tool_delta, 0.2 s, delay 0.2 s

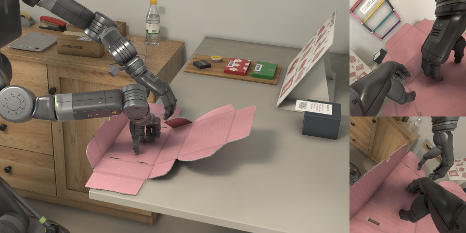R -73 823 1409, 1 100 0, 23 0 97, 60, tips 15 12 124, 21 87 125, 4 88 125, -13 90 122, -28 92 108. L -26 778 1521, 11 99 -5, -91 12 38, 44, tips 15 -17 124, 21 -77 125, 4 -76 126, -13 -78 122, -27 -79 109. Base. Camera 1680, 2 46 89, 100 -4 0

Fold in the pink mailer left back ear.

R503496517501501501509t500494501i499502501m500501501r500500500l500500500 L484491452494502551486t500493500i500508500m500507500r500509500l500508500
